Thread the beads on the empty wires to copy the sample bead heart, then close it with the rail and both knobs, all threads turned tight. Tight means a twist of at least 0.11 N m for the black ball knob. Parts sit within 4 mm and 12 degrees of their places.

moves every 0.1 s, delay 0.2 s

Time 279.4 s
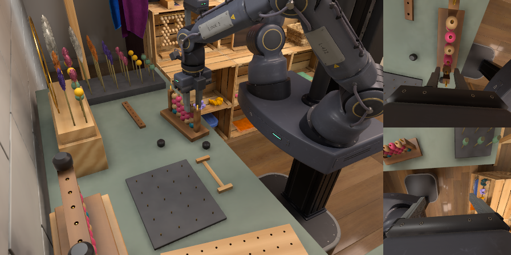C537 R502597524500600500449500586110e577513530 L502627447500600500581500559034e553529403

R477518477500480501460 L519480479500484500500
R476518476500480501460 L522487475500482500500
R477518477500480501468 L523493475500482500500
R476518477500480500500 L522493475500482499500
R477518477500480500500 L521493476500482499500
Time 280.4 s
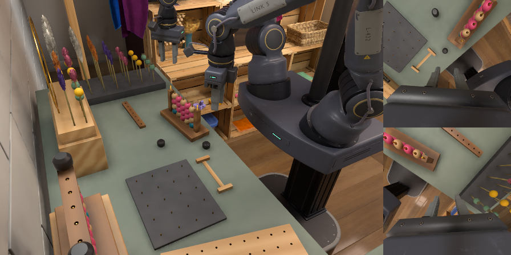C537 R477616500500600500405500532038e539514521 L521614425500600500532500595034e580515392

R476518478500480501500 L522493476500481500500
R477518479500480501500 L522494477500481499500
R478518478500480501500 L523493476500481499500
R478518478500480500500 L522493475500482500500
R478521478499480500500 L522493475499482500500
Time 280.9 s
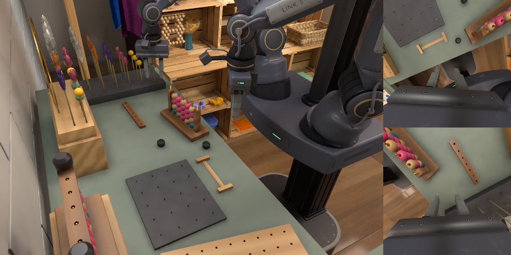C537 R464626489500600500400500496038e522520514 L532611413500600500499500600034e594511387

R476526477499480500500 L522494476499481500500
R475529477500480501500 L521494477500481500500
R475530477500480501500 L521493477500482500500
R480526480500483501500 L518494480500485499500
R484520485500487501500 L515496485500488499500
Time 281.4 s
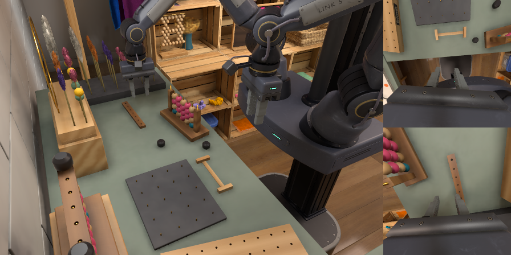C537 R452640477501600500408501460038e505532506 L543608400499600500466500594034e610511384

R492510492500493501500 L509498492
L504498497
L501499500499500500500
hold
hold
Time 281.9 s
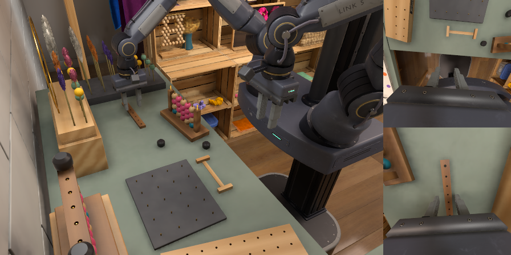C537 R447646473500600500414500449038e500538504 L547606396500600500456500590034e615511384

hold
hold
R500499501
hold
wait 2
R500506500
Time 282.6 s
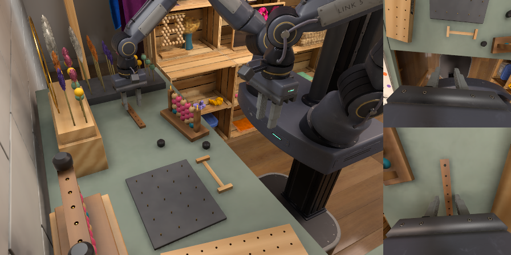C537 R447646473500600500414500449038e500538504 L546606396500600499456501590034e615511384

R500514500
R500518501
R500516501500499500500
R500510500
hold
hold
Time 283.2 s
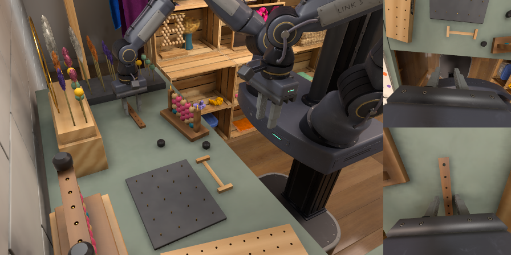C537 R447653473500600500414500449038e497542503 L546606396500600499456501590034e615511384

R501498500500500500478
hold
hold
hold
hold
hold
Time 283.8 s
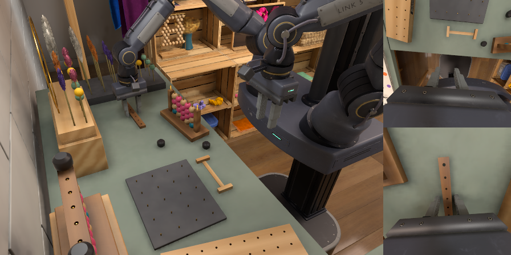C537 R447653473500600500414500449022e497542503 L546606396500600499456501590034e615511384

hold
R501499500500500500493
R501499500500500500504
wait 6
R501486500
R502473500
R511462497
R522460494500499500500
R532462490500498500500
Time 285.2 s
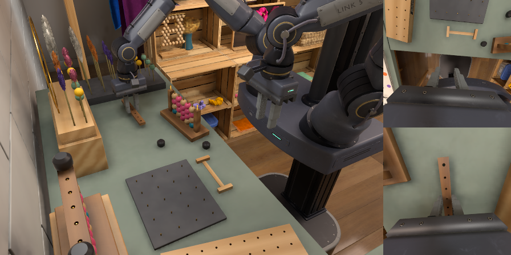C537 R447646473500600500414500449021e501537504 L546606396500600499456501590034e615511384

R539466488500498500500
R541470487500498500500
R542471487500498500500
R543475487500498499500
R546478486500498499500
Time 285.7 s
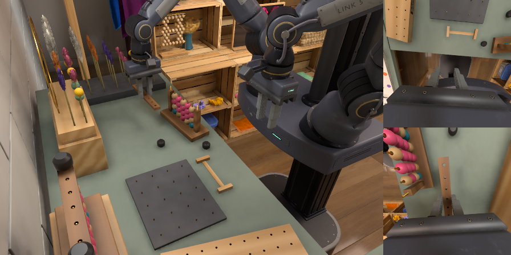C537 R465628468499600500416499446021e517523507 L547606396500600500456501590034e614511384

R548485485500497499500
R547491486500497500500
R539496488500498500500
R531498491500498500500
R518500495
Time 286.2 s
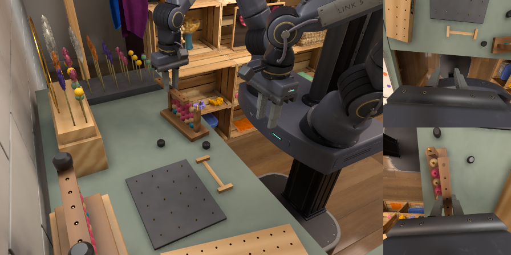C537 R488620460499600500418500442021e529516510 L547606396500600500456501590034e614511384

hold
hold
hold
hold
hold
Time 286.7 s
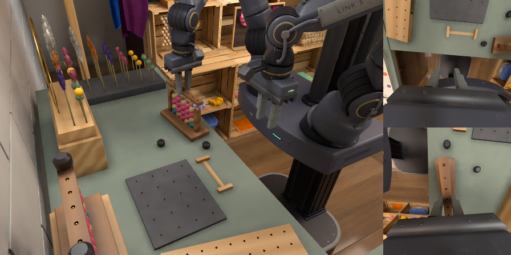C537 R494620458500600500419500441021e530515510 L546606396500600500456501590034e614511384

R501499500
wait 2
R501503501
R501507502
R501510502
R500510501
R501510500500500499500
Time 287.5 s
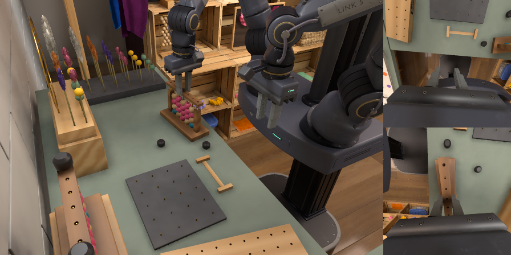C537 R494623459500600500419500441021e529516510 L546606396500600500456501590034e614511384

R501509500
R501505500
hold
hold
R501499500500500501521
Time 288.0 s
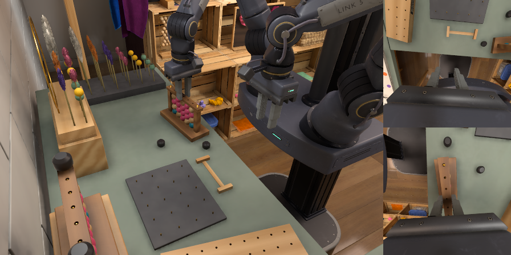C537 R494627459501600500419501441021e527517508 L546606396500600500456501590034e614511384

hold
hold
hold
hold
hold
hold
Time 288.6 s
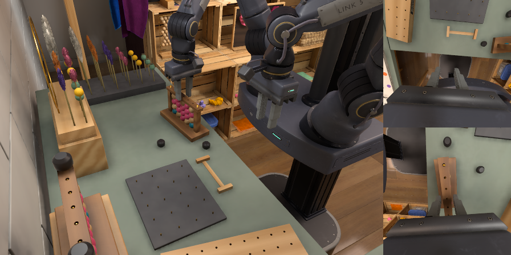C537 R494626459500600500419500441042e527516508 L546606396500600500456501590034e614511384

hold
R501485501 L490505505500495500508
R501472501 L481510510500491500500
R500476500e508497512 L484509509500493500500
Re496503511
Re490506511
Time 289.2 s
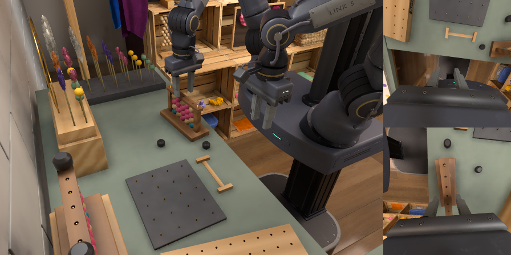C537 R494619459499600500419500441042e531515511 L541609398501600500449501586034e606511385

R501500501e489508512
Re489508512
Re488509512
Re488510512
Re488511513
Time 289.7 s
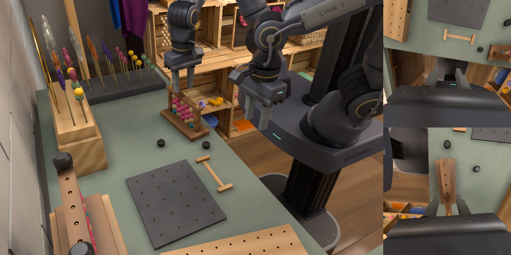C537 R494619459500600500419500441042e525519518 L541610399500600500448501586042e607511385

Re486513514
Re485514514
Re484515514
Re483517515
Re482520515
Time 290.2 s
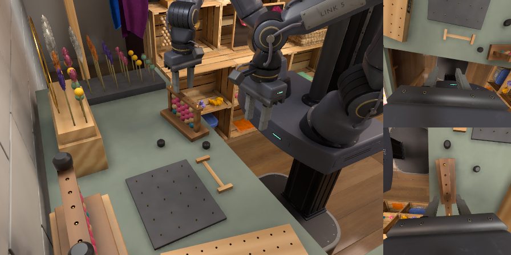C537 R494619459500600500419500441042e518525525 L541609399500600500448500586042e607511385

R501495502499499501460e489516515 L495503503500497500500
R500485505497497503460e509501516 L479511510500490500500
R498482511494495506460e527489518 L465519517500484501500
R497493516492492508500e537485520 L460523520500482501500
R497506519490490510500e539487521 L460523521500481501500
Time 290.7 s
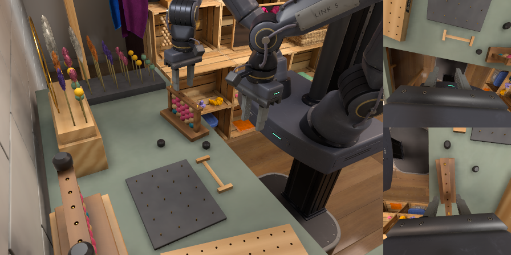C537 R493615460497600497421496439042e519529533 L535613401501600500441501581042e596511386

R497512520489489511467e539489519 L459523520500481500500
R496513520489489512500e538491517 L459522520500481500500
R496512520489490512500e533496518 L460522520500482501500
R498512520489490511500e526506525 L460522519500482501500
R498512520488490509500e519519537 L459522520500482501500
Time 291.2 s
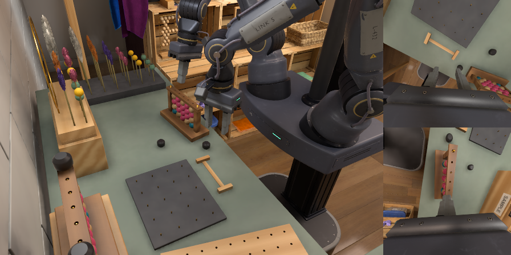C537 R491619470481595477436470429000e538524543 L514625412501600499418501557042e570518396

R498512520487490508500e515535548 L459522520500482501500
R498510520486490508500e516547554 L461522519500482501500
R499510520486490508500e520559556 L461522519501481501500
R499510519487490509500 L460522519501481501500
R498513515489491508500 L463520518500483501500
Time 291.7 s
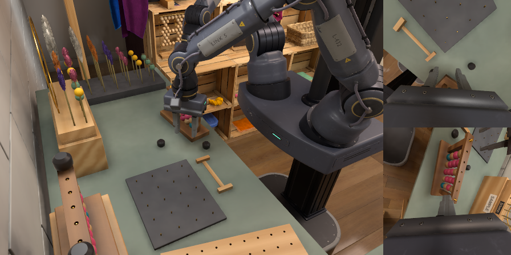C537 R489625480473583451456444430000e548543567 L492637422501600499404501527042e550532408

R497518507491493506500 L470517515500486501500
R497524498495496503500 L479512510500490501500
R496528491498498501500 L489505504
R496528488
R496526488
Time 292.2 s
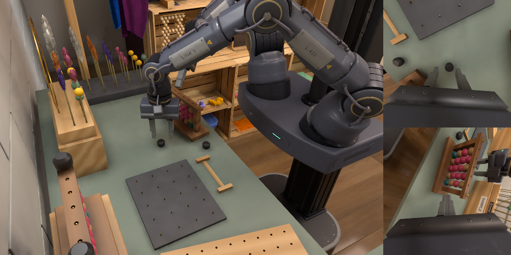C537 R487635484472571435471429435000e549567579 L476646430501600500400501502042e540544415

R497521490
R498510495
hold
R501499500
R502499499
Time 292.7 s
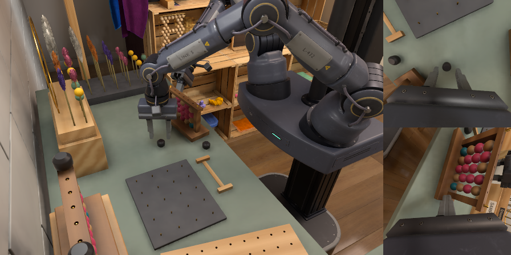C537 R485645480472571435471429435000e539567576 L476646430500600500400500502042e540544415

L501500499
hold
hold
hold
hold
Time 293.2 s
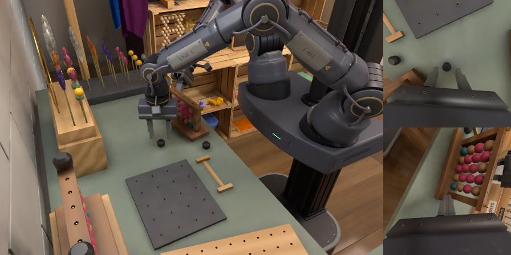C537 R486645480472571435471429435000e539566576 L476646430500600500400500502042e540544415

hold
R501499499 L501506500
L502514499
L502518499
L502515499
L501509500
L501503499
hold
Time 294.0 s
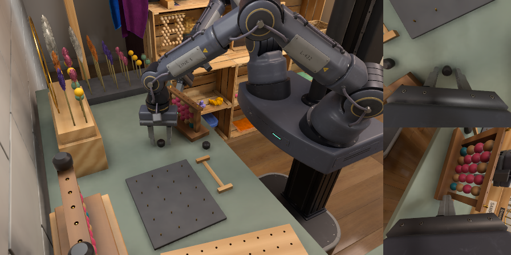C537 R486645479472571435471429435000e538566576 L476653429500600500400500502042e538548416

L501499500500500500480
hold
L502499500
hold
hold
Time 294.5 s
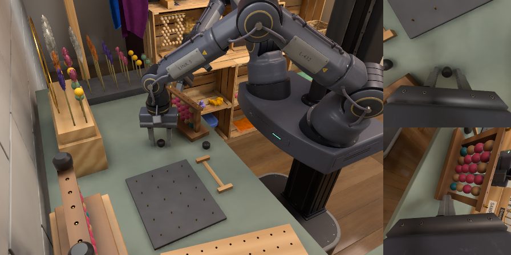C537 R486645479472571435471429435000e538566576 L476653429500600500400500502037e538548416

hold
hold
L501499500500500500497
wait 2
L501484499500500501490
L501469501500499501490
L502459511500494500490
L505460523500488500500e512484510
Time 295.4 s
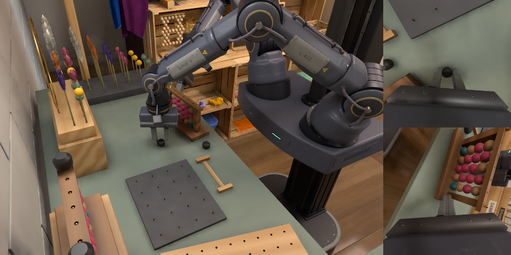C537 R486645479472571435471429435000e538566576 L476649429500600500400500502025e540544416

L506462534500484500500e513486517
L507466539500483500500
L507469541500482500500
L507469543500482500500
L508474541500481500500
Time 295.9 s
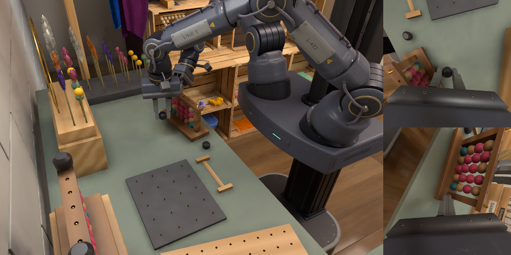C537 R486645479472571435471429435000e538566576 L478630444500600500402500478024e547537425

L507481540501481500500
L507488538501481500500
L506493537500482500500
L506496532500484500500
L505497525500488500500
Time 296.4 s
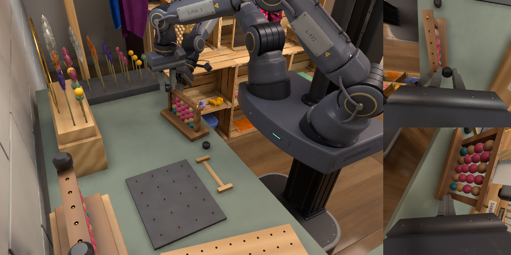C537 R486645479472571435471429435000e538566576 L481620465500600500416500446024e551538438

L503498513500493500500
hold
hold
L502499499
hold
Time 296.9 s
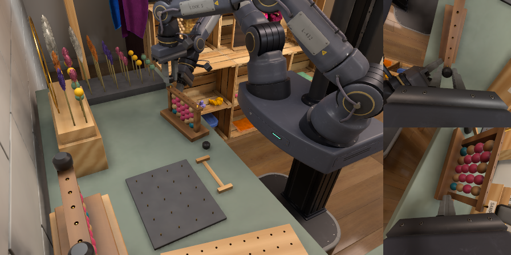C537 R486645479472571435471429435000e538566576 L482619474500600500424500434024e551540442

hold
hold
hold
R501504499 L500504499
R501508499500500501500 L500508499
R500509499 L500510499
